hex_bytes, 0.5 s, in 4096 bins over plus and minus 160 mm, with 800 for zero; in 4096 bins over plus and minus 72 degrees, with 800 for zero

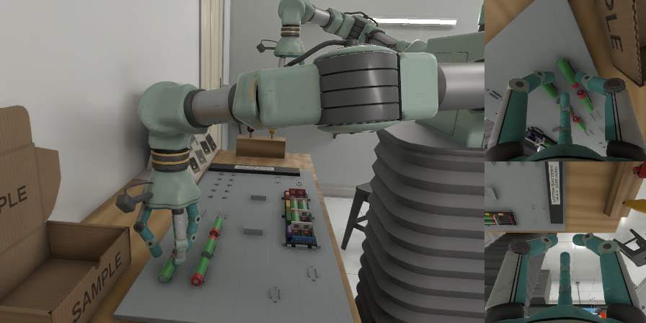R 146 86 1205, 0 100 0, 58 0 82, 28, tips 0 -22 147, 20 11 147, -19 11 147. L -108 322 564, 0 100 0, -99 0 10, 38, tips 0 27 146, 23 -14 147, -23 -14 147. Base. Camera 376, 1 27 96, 100 -3 0

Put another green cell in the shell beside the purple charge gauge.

800800800800800800CD780080080080080080080080080080180592B800800800BBC800800800800800800800800800800800800
